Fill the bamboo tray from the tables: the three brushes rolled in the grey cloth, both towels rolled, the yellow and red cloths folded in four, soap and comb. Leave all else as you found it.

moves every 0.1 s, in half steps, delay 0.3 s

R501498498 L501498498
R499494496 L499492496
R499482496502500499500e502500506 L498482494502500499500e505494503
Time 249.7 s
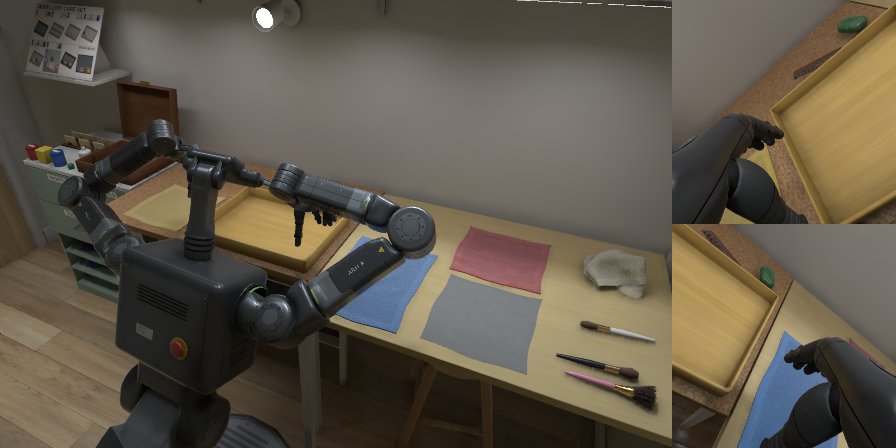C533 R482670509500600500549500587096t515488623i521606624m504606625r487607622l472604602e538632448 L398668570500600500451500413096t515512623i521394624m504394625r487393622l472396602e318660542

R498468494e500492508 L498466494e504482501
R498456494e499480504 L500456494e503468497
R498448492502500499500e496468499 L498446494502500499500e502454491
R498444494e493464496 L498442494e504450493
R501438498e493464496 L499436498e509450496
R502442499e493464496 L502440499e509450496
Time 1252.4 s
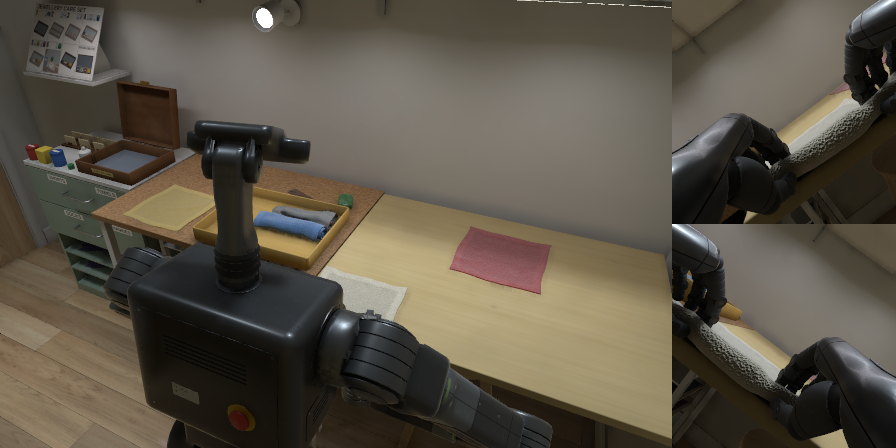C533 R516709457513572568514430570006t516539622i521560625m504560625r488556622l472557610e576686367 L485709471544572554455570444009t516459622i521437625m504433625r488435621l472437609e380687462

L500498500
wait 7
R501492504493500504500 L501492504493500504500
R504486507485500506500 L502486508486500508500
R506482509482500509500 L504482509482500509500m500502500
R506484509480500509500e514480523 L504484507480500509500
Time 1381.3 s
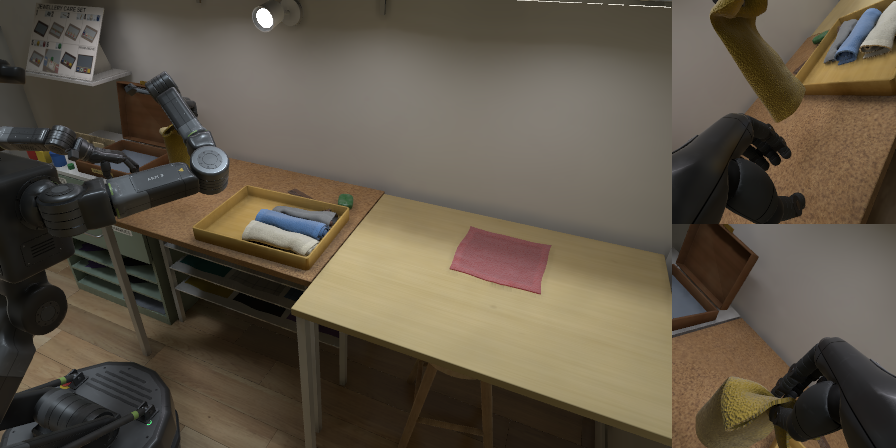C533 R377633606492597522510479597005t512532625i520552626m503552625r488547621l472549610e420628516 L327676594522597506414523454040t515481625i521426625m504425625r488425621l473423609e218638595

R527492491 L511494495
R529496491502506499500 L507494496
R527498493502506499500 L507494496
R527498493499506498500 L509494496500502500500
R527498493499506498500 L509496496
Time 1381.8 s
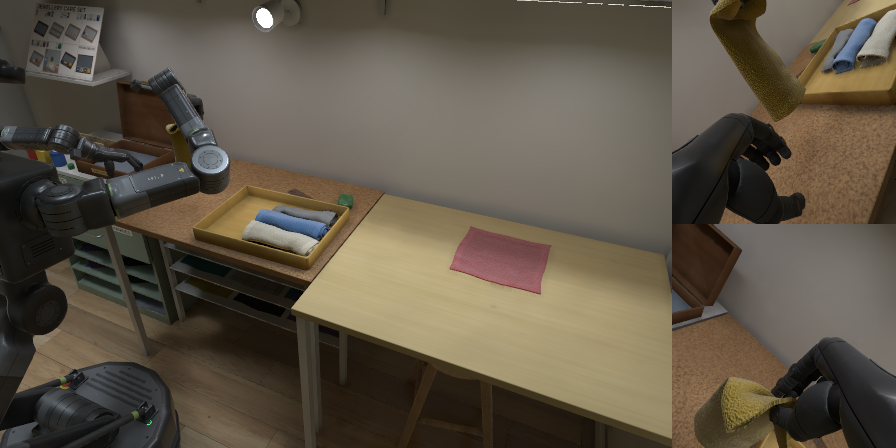C533 R382631605493597522515479597005t512532625i520552626m503552625r488547621l472549610e421628514 L331674593524597507414524456040t515481625i521426625m504425625r488425621l473423609e220638596

R529498491500506500500e510496481 L507494496
R529498491502508499500 L507494494
R529498491502508499500 L507494494501500498500
R527498491502506499500 L509496496501502498500
R527498493500506500500 L507496496
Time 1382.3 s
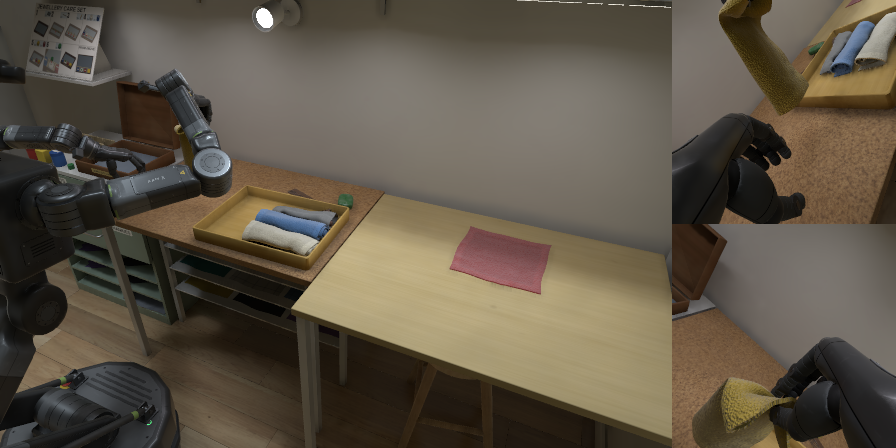C533 R389631604494597523520479596005t512532625i520552626m503553626r488547621l472549610e423628510 L333673593524597506413524457040t515481625i521426625m504425625r488425621l473423609e222638597

R527496493500506500500 L507494496
R527498493500506500500 L507494496
R527498491500506500500 L507494496
R529498491500506500500 L507494496500502500500
R527498491502506499500 L507494496
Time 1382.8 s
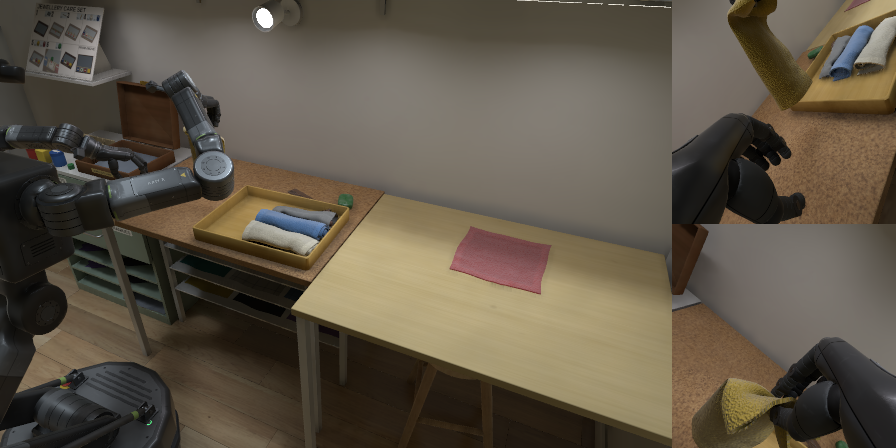C533 R397631602496597524526478594005t512532625i520551626m503553626r488547621l472549610e425628506 L335673592525597507413525458040t515481625i521426625m504425625r488425621l473423609e225638597

R527498493502506499500 L507494496
R527498493502506499500 L507494496499500498500
R529496492500506500500 L507494496
R527496491500506500500 L507494496501502498500
R527496491500508500500 L507494496
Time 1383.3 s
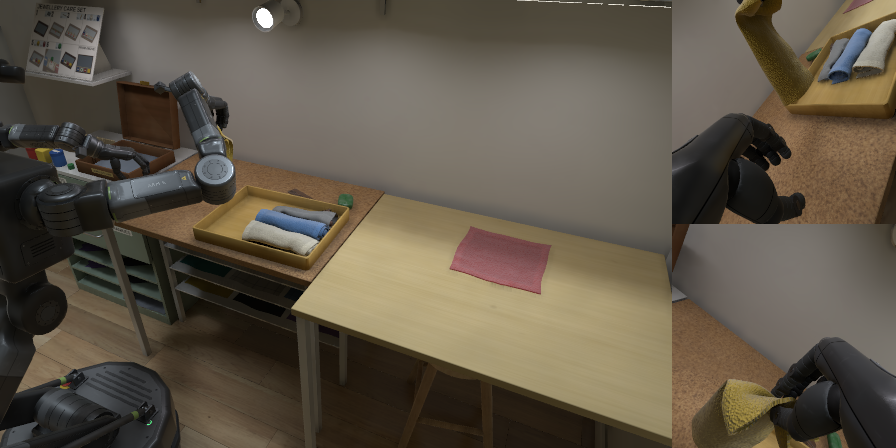C533 R404631600497597525530477593005t512532625i520551626m503553626r488547621l472549610e426629503 L337672591525597506413525458040t515481625i521426625m504425625r488425621l473423609e227638598

R527496491502508499500 L507494496
R527496493501506498500 L507494496
R527498493501506498500 L507494496
R527498493500506500500 L507494496500502500500
R527498491500506500500 L507494496
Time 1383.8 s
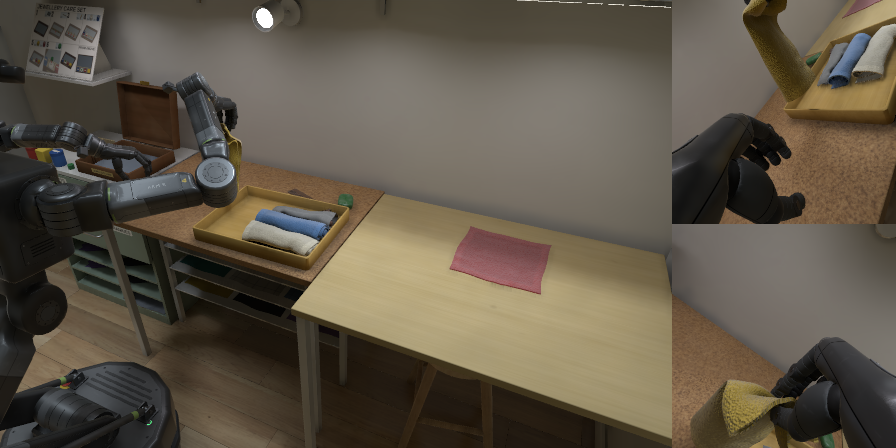C533 R412631599499597526535476591005t511532625i520551626m503553626r488547621l472549610e428629499 L340671591526596506413527459040t515481625i521426625m504425625r488425621l473423609e229638599

R527496491500506500500 L507494496
R525498492502506499500 L505496497501500498500
L503496497e502494501
R503498497500502500500
R498496499
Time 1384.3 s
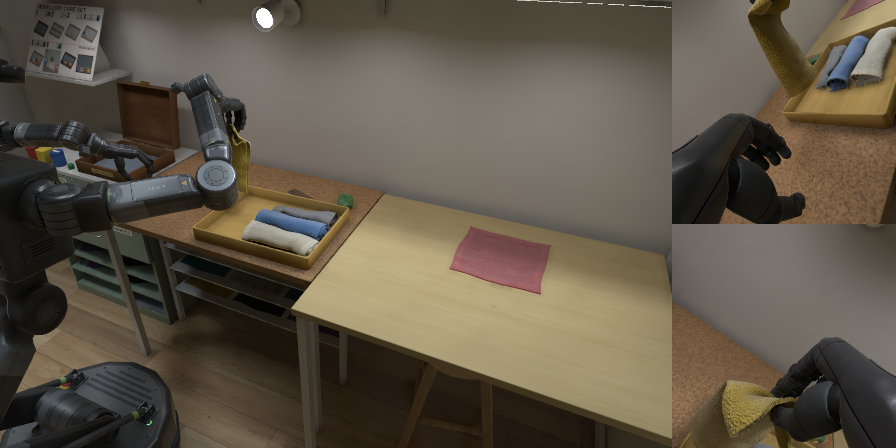C533 R418631597500597526539476589005t511532625i520551626m503553626r488547621l472549610e428629497 L342670590526596506412527460040t515481625i521426625m504425625r488425621l473423609e231637599

hold
hold
hold
hold
R496496499 L496498499
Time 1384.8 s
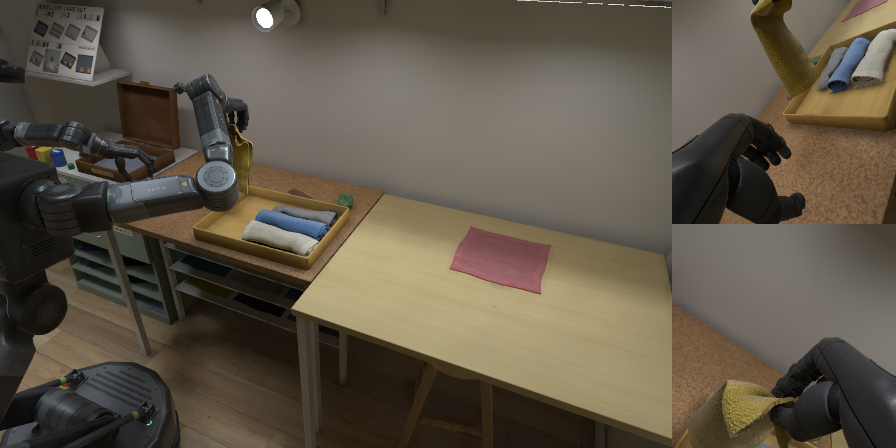C533 R420631597500597526540476588005t511532625i520551626m503553626r488547621l472549610e429630496 L342670590527596507412528460040t515481625i521426625m504425625r488425621l473423609e231637599

hold
hold
hold
hold
hold
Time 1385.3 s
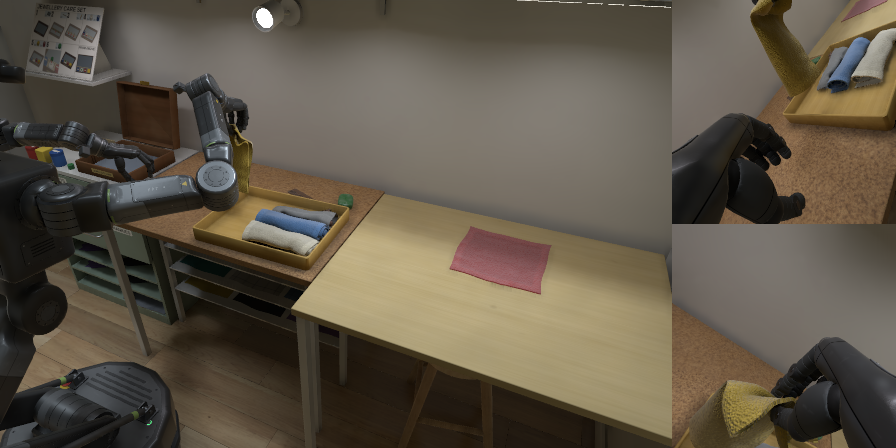C533 R419631597501597526540476588005t511532625i520551626m503553626r488547621l472549610e429630497 L342670590527596507412528460040t515481625i521426625m504425625r488425621l473423609e231637599

hold
hold
hold
hold
hold
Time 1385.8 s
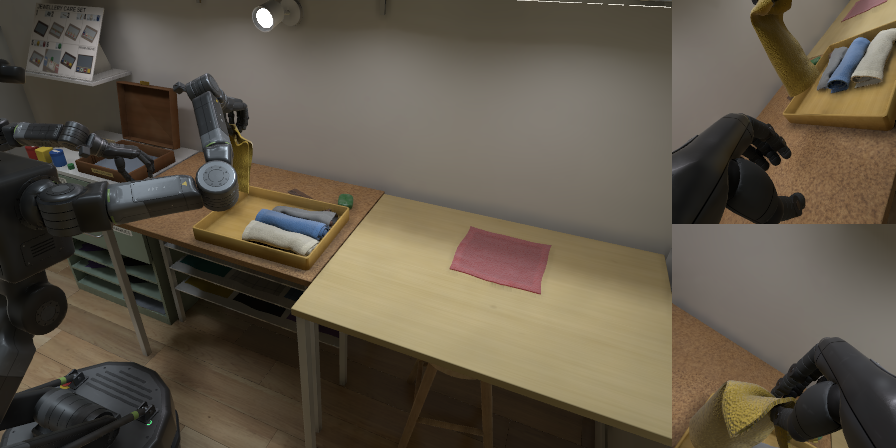C533 R419631597501597526540476588005t511532625i520551626m503553626r488547621l472549610e429630497 L342670590527596507412528460040t515481625i521426625m504425625r488425621l473423609e231637599

hold
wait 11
R500506500e502498493
R504518499
R506524498
R506524498
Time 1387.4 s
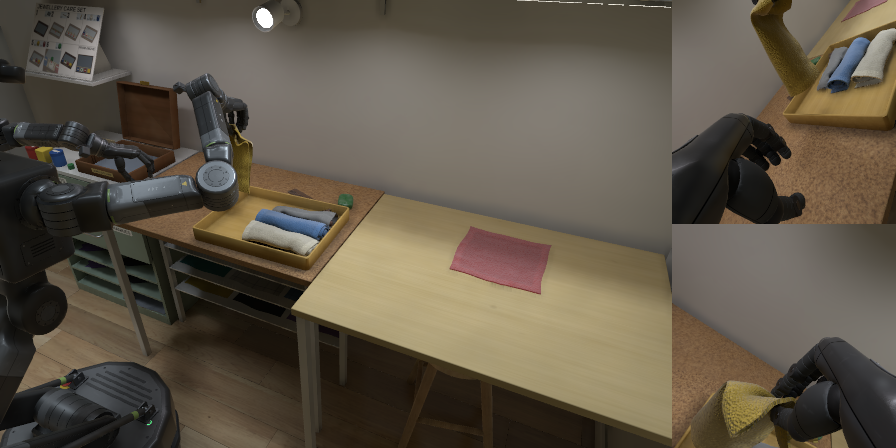C533 R419631597501597526540476588005t511532625i520551626m503553626r488547621l472549610e429630497 L342670590527596507412528460040t515481625i521426625m504425625r488425621l473423609e231637599

R504524499
R504524499
R506524498
R506524498
R506524498
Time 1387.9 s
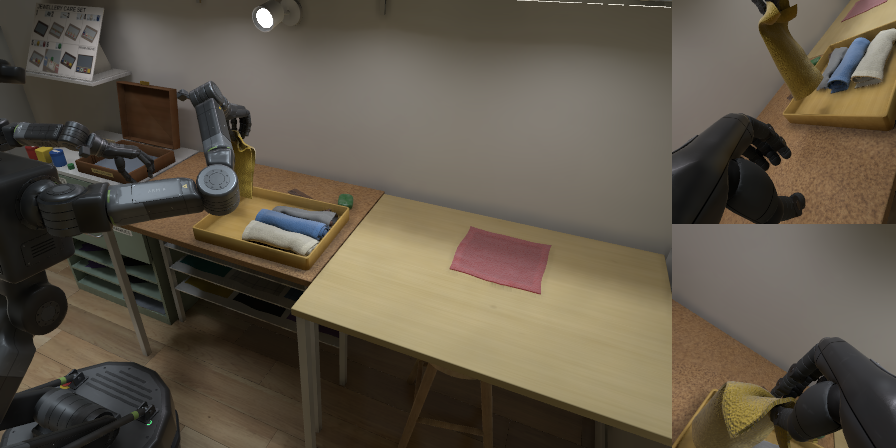C533 R421638597500597526540476588005t511532625i520551626m503553626r488547621l472549610e430632494 L342670590527596507412528460040t515481625i521426625m504425625r488425621l473423609e231637599

R504524499
R504524499
R506524498
R506524498
R506522498
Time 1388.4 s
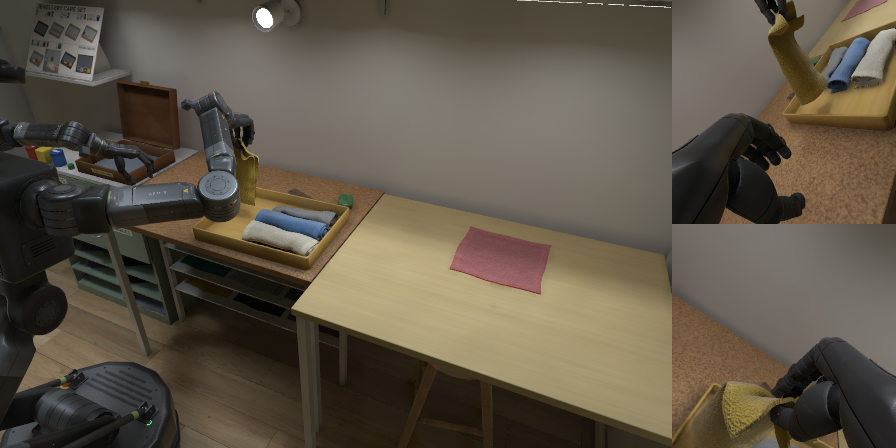C533 R423644597500597526540476588005t511532625i520551626m503553626r488547621l472549610e430635492 L342670590527596507412528460040t515481625i521426625m504425625r488425621l473423609e231637599

R501520498
R497518497
R495516495
R497516495
R497516495
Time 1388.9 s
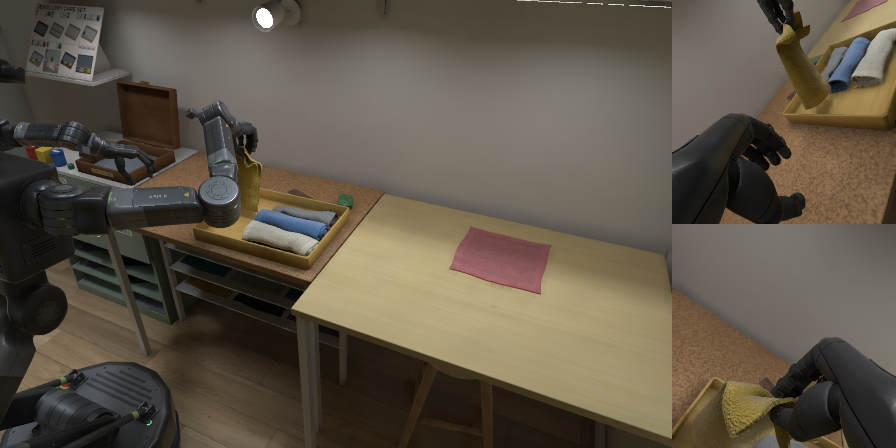C533 R425650597501597526540476588005t511532625i520551626m503553626r488547621l472549610e430637490 L342670590527596507412528460040t515481625i521426625m504425625r488425621l473423609e231637599

R496514493
R493512489
R490510486502500499500
R488510485
R488508485
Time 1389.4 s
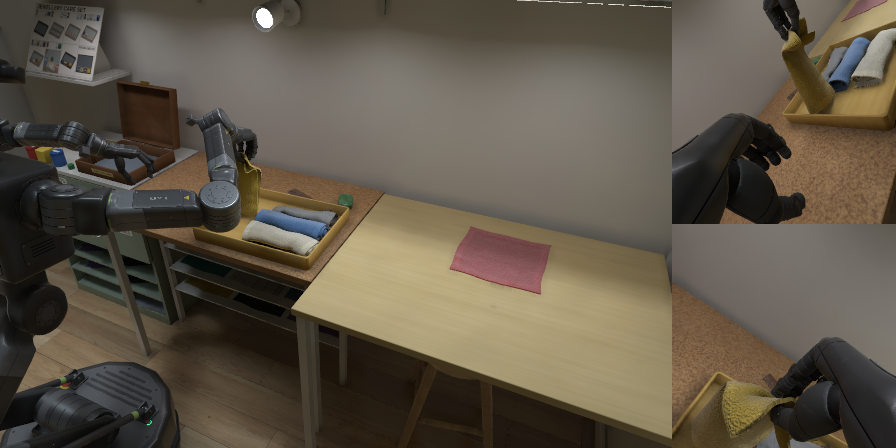C533 R424655596501597526540476588005t511532625i520551626m503553626r488547621l472549610e430639488 L342670590527596507412528460040t515481625i521426625m504425625r488425621l473423609e231637599

R490508486502500499500
R488508487
R488510485501500498500
R488508485
R490508484502500499500
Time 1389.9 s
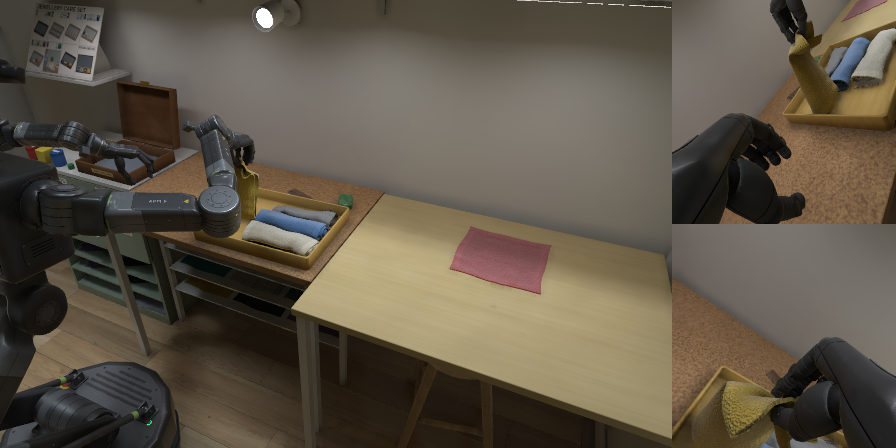C533 R422658592501596528540474588005t511532625i520551626m503553626r488547621l472549610e431641483 L342670590527596507412528460040t515481625i521426625m504425625r488425621l473423609e231637599

R488510485502500499500
R488512485504500499500
R486512485
R485512483502500499500
R486512485502500499500
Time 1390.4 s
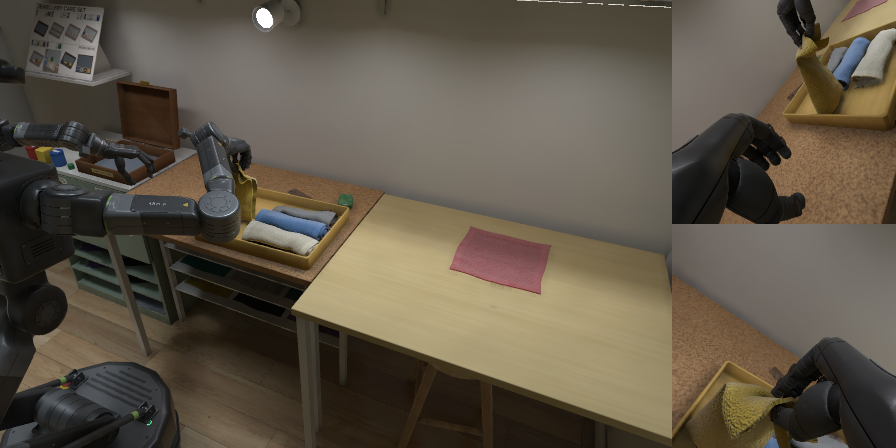C533 R419661589502596529540473588005t511532625i520551626m503553626r488547621l472549610e431641480 L342670590527596507412528460040t515481625i521426625m504425625r488425621l473423609e231637599

R486512485504500499500e502498483
R485514483
R485512483503500497500
R485514483
R486514485
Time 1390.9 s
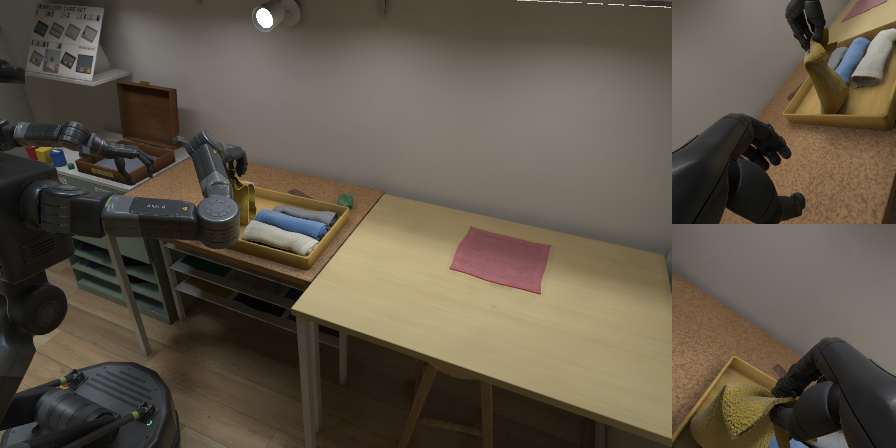C533 R417665586502595531539471587005t511532625i520551626m503553626r488547621l472549610e431642476 L342670590527596507412528460040t515481625i521426625m504425625r488425621l473423609e231637599

R486512485502500499500
R486512485504502499500
R485514483
R485514483504500499500
R485514483
